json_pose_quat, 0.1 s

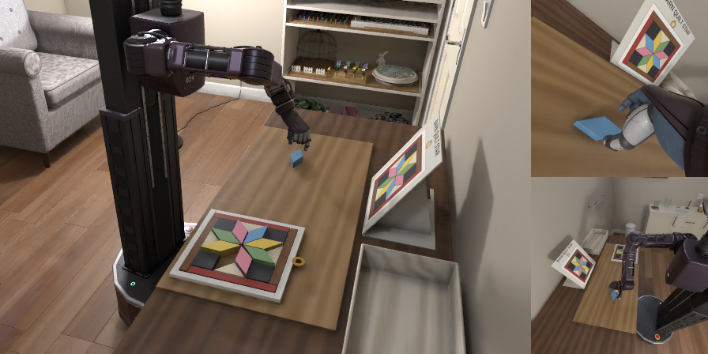R 422 138 75, -1 0 -100, 97 -23 0, 31, tips 13 9 104, 12 69 106, 6 37 62, -8 34 55, -18 33 50. Base. Camera 923 -1150 824, -36 76 -54, 89 45 3
{"arm": {"position": [0.422, 0.138, 0.075], "rotation": [0.001, -0.784, -0.621, 0.003], "gripper": 0.031, "thumb": [0.013, 0.009, 0.104], "index": [0.012, 0.069, 0.106], "middle": [0.006, 0.037, 0.062], "ring": [-0.008, 0.034, 0.055], "little": [-0.018, 0.033, 0.050]}, "base": [0.000, 0.000, 0.000]}

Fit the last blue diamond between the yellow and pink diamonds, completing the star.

{"arm": {"position": [0.421, 0.141, 0.069], "rotation": [0.002, -0.784, -0.621, 0.001], "thumb": [0.012, 0.009, 0.104], "index": [0.013, 0.069, 0.106], "ring": [-0.008, 0.034, 0.054]}}
